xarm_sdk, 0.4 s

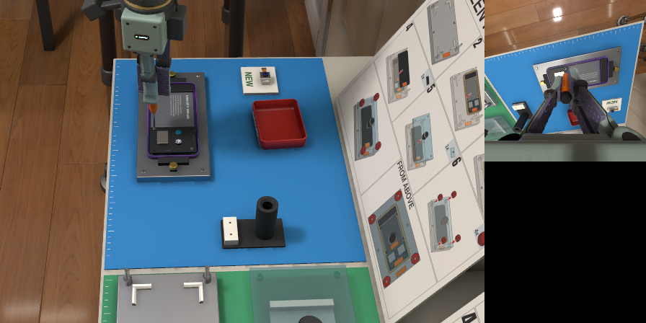R 704 1 104, 0 0 -100, -99 16 0, 9. Camera 1552 73 851, -69 5 -72, 2 100 5
arm.set_servo_cartesian([703.8, 1.4, 104.1, 179.9, 0.1, -99.0])
arm.set_gripper_position(64)

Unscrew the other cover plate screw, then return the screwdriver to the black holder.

arm.set_servo_cartesian([702.7, 2.7, 107.6, 179.9, -0.1, -109.4])
arm.set_gripper_position(3)
